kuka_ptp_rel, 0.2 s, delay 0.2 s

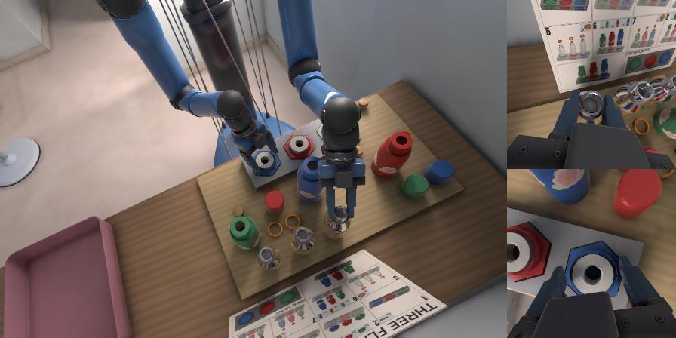R joints -25 -4 128 0 -101 0, 428 -54 79, 36 16 -92, 42 -91 0, 76. L joints -14 29 96 8 -79 -9, 701 29 195, 65 -30 -69, -42 -91 0, 33. Torso joints 635. Base. Camera 824 -145 829, -45 5 -89, 40 90 -15

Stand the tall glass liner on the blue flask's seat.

R: PTP_REL {A1 2.06, A2 2.42, A3 0.44, A4 0.96, A5 -1.54, A6 -1.06}
R: GRIP(51.2)
L: PTP_REL {A1 0.00, A2 0.02, A3 -0.06, A4 0.00, A5 0.03, A6 0.00}
L: GRIP(28.8)
